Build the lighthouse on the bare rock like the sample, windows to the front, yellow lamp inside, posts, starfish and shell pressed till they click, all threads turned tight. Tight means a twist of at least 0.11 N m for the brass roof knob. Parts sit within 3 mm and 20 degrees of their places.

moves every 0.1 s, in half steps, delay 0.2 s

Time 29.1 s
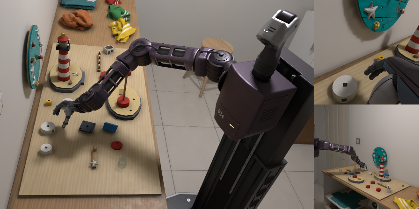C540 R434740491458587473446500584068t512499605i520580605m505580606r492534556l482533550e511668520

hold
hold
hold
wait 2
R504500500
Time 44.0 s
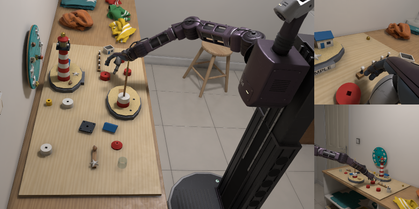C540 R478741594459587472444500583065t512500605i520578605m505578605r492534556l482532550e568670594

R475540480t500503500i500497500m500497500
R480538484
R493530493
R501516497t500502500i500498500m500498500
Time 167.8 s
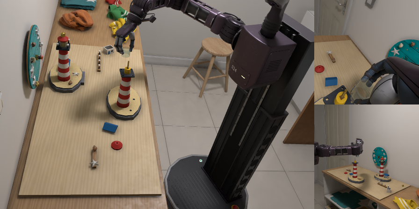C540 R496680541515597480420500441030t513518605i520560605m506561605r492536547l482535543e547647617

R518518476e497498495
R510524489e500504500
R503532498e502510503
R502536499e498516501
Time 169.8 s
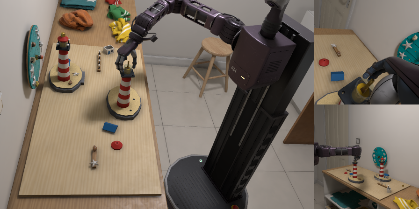C540 R499697536514597481420500441050t513508605i520570605m506571605r492534553l482533547e546650616

Rr500500502l500500501
Rl500500501
hold
Rl501499501
Rl501499501
R501492502
R499482506
R495464508
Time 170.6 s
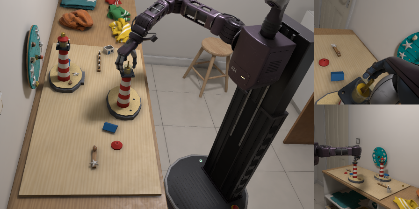C540 R499697536514597481420500441050t513508605i520570605m506571605r492534555l482533550e546650616

R495448508
R507444493503502501500
R528452470504504502500
R545468440506506506500t500497500i500503500m500503500
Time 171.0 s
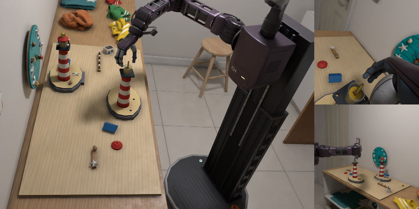C540 R498689538514597482419501441050t513508605i520570605m506571605r492534555l482533550e547648616

R555484419506506506500
R547512407508508505500
R527542409508508505500
R505570416508508505500e457508418
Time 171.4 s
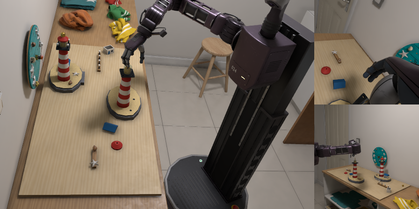C540 R506685526511598485417500444055t512505605i520573605m506573605r492534555l482533550e544646611

R490586426508508505500
R480594429506508506500
R479598430506508506500
R478598433506508506500
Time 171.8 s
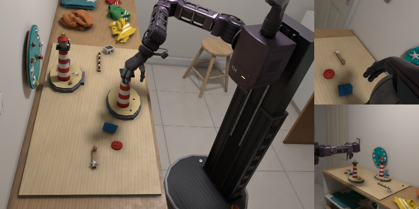C540 R506701509507599490414501449056t512505605i520573605m506573605r492534555l482533550e534649592

R478598433508508505500e485550410
R477598431508508505500e491550406
R477596431506508506500e498550401
R478594436506508506500
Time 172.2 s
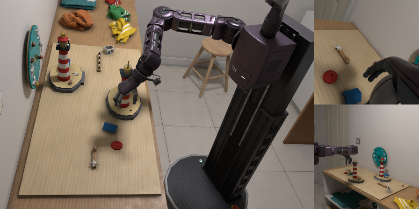C540 R501718497504600494411501454056t512505605i520573605m506573605r492534555l482533550e531656578

R478588440506508506500
R483570452505506504500
R490548466504504502500
R494526483502502503500
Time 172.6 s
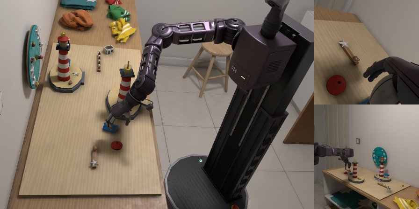C540 R496737484501600499409501459056t512505605i520573605m506573605r492534555l482533550e532669556

R497510492
hold
hold
R506510491
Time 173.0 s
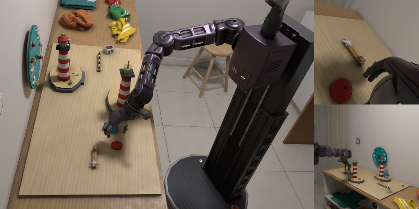C540 R495741481500600500409500459056t512505605i520573605m506573605r492534555l482533550e534671552

R511522484
R514536474
R515544471
R511542481
R506532491
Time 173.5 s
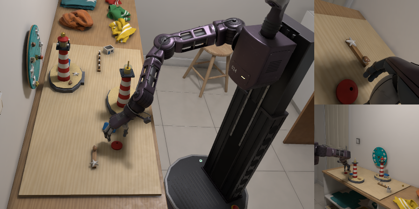C540 R497746478500600500409500459056t512505605i520573605m506573605r492534555l482533550e536676547

R502516499
hold
hold
Rt500504500i500496500m499495500
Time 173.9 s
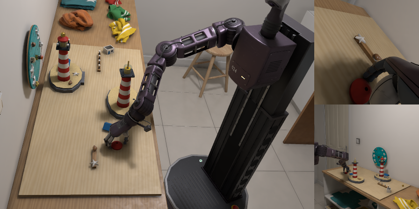C540 R498752476500600500409500459056t512505605i520573605m506573605r492534555l482533550e538679545

hold
Ri500495500
Rt500504500i500495500m500495500
Ri500495500m500495500
Ri500495500m500495500
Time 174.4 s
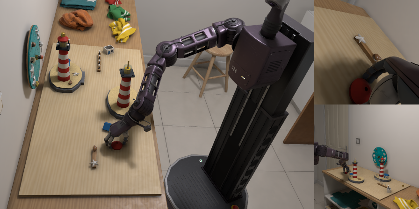C540 R498752476500600500409500459049t513508605i520569605m505570605r492534555l482533550e538679545

Rt500504500i500495500m500495500
Rt500499500i500495500m500495500
Rt500502500i500499500m500499500
R504502500t500505499i500499499r500500498l500500499
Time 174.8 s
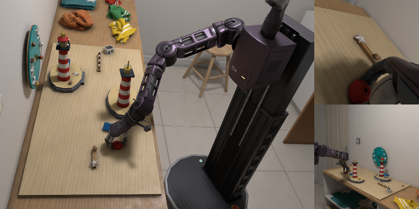C540 R498752476500600500409500459043t513509605i520565606m505564605r492534555l482533550e538679545

Rt500507499i500498499m500499499l500500498
Rr500500497
Rm500497500l500500498
Rr500500498l500501498
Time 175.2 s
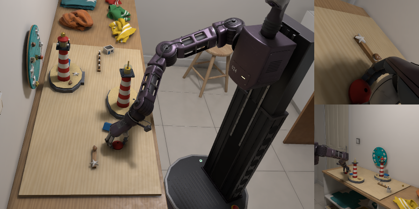C540 R498752476500600500409500459042t512510604i520565605m505564605r492534553l482533548e538679545

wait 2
R502488499
R502474499e492478505
R499450506e482462516
R498432516
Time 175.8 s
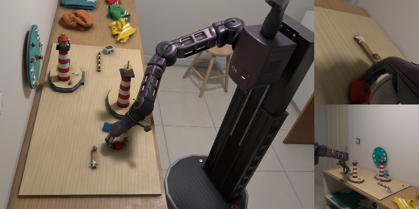C540 R498750476500600500409500459042t512510604i520565605m505564605r492534551l482534546e537677545

R492420539
R486414559
R482414571502502499500
R481414577t501505500i499497500r500501499e483442580
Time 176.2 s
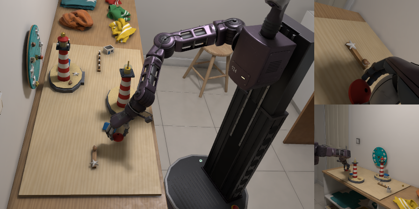C540 R496737481500600500409500460042t512510604i520565605m505564605r492534551l482534546e532668555

R482416579e489444583
R482416579e496446581
R480416580500502500500e502452580
R479416578
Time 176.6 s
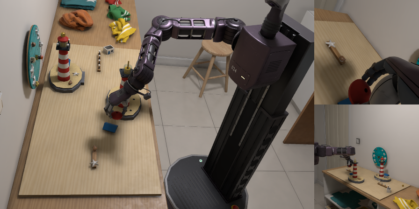C540 R493723494500600500408500460042t513510604i520565605m505564605r492535551l482534546e530660567

R481416577
R481414577
R480416580500502500500
R480416580e524464566
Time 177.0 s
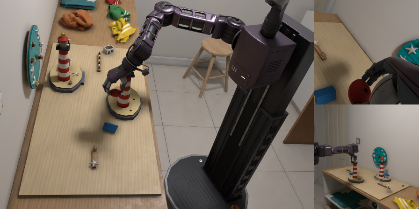C540 R488704512500600500408500461042t513510604i520565605m505564605r492535551l482534546e532649587

R482418579e525466560
R487422575502502499500e526472555
R502438570e528482554
R524458563
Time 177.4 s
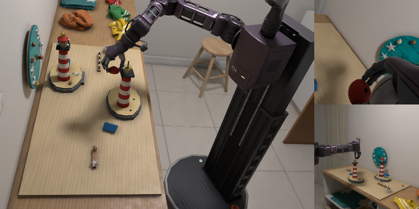C540 R484690526500600500408499462042t513510604i520565605m505564605r492535551l482534546e536644596

R549482554
R564500544
R557508530500502500500
R541508519
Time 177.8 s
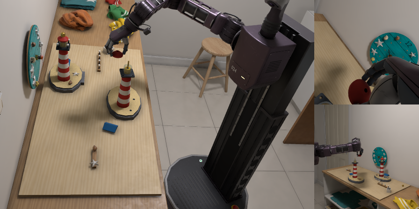C540 R489681540500600500407500463042t513510604i520565605m505564605r492535551l482534546e543643610

R520506506
R507502500
hold
hold
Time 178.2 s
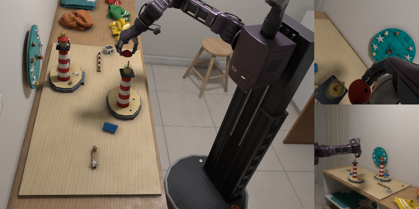C540 R496683544500600500407500463042t513510604i520565605m505564605r492535551l482534546e546644614

R506500487
R510502475503500501500
R514506462504500502500
R515510457504500502500
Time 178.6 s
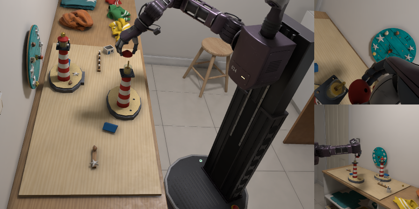C540 R496683542500600500407500463042t513510604i520565605m505564605r492535551l482534546e545644613

R511516469504500502500
R506524484
R504528495e498502497
R503530498t499505500
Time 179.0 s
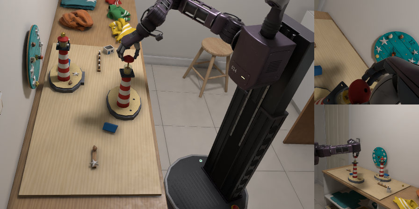C540 R498686536499600503407500464042t513510604i520565605m505564605r492535551l482534546e542644608

R503526501
R503522501
R503512501t501500500i500499500m500499500
Rt501497500i500501500m500501500
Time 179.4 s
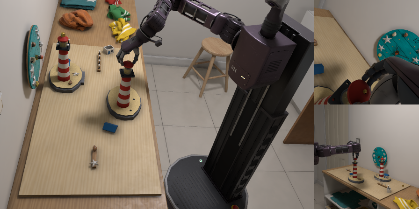C540 R498691536499600503407500463039t512512604i520564605m505563605r492535551l482534546e542645608

Rt501495500i500504500m500503500
Rt501494500i500505500m500505500
Rt500493500i500508500m500510500r500500502l500500501
Rt500497500m500508500r500499503l500499502
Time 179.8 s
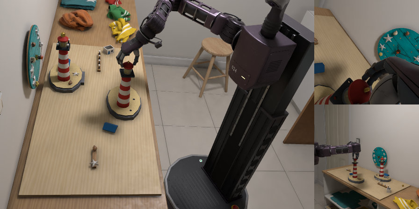C540 R498692536499600503407500463044t513509604i520566605m505565606r492535551l482534546e542645608

R503498498m500504500r500499504l500499502
Rt500501500l500499502
hold
Rl500500501
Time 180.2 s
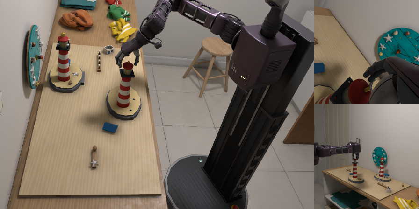C540 R498692536499600503407500463057t513504604i520574605m505574606r492534554l482533548e542645608

Rl500500501
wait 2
R501488502
R499474506
R492460513
R483456518
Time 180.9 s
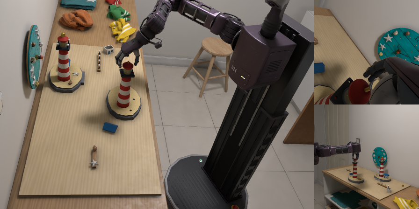C540 R498691536499600503407500463056t513505604i520574605m505573606r492534555l482533550e542644609

R465472527
R449500535499498498500t500506500i500494500m500494500
R436536541t500502500i500499500m500499499
R433562541t500505500i500498500m500498499r500500499l501500499
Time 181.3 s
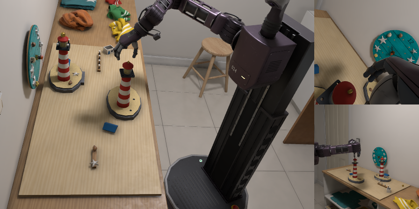C540 R493685541499600503407500463056t513505604i520574605m505573606r492534555l482533550e543644610

R446578535498498501500t500505500i500495500m500495500r500500501l501500500
R461578525i500495500m500495500e496524498
R476562515t500504500i500495500m500495500l500500501
R488540508t500504500i500495500m500495500
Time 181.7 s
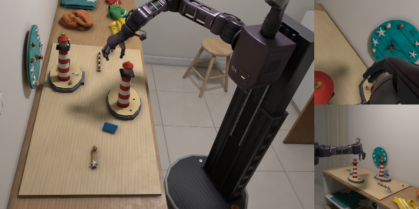C540 R482695547500600502407501462047t513510604i520570605m505569605r492534555l482533549e543648611

R497520502t500504500
Ri500498500m500499500r500500499
Rt500504500i500498500m500498500r500500498l500500498
Rt500502500r499500500l500500499
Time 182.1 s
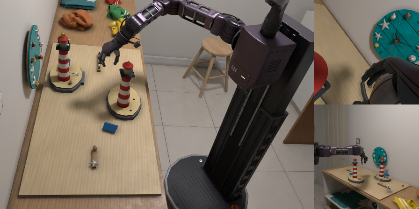C540 R478704550499600501408500462035t513515605i520563605m505562605r492534556l482533550e542650610

Rt499500500i500499500m501500500l500500501
Rt500499500i500501500m500501500r500500501l500500501 B500498500
Rt500499500i500501500m500501500 B500493500
B500486500
B500478500
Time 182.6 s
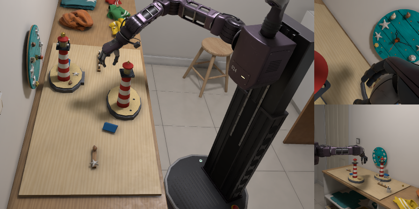C540 R478704550499600502408500462033t513517605i520562605m505562605r492534556l482533550e542650611

B500471500
B501464499
B501458499
B500453499
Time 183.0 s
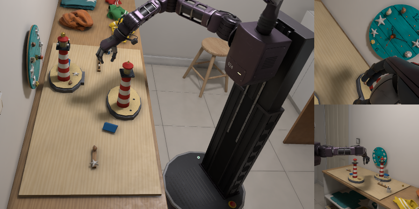C540 R474704560499600501408500462033t513517605i520562605m505562605r492534556l482533550e537650622

B500449500
B500446500
B501442499
B501440499
